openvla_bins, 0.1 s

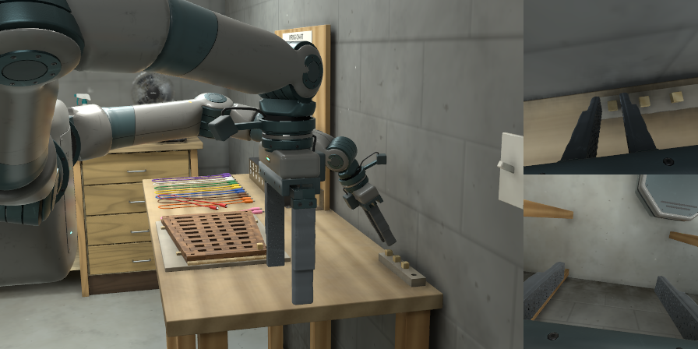R 34 128 834, 1 98 19, -21 -19 96, 128. L 321 163 1659, 50 82 27, 21 19 -96, 27. Base. Camera 550, -1 -98 -19

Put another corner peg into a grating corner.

128 128 128 128 128 128 255 128 130 128 128 128 128 53 128 128 128
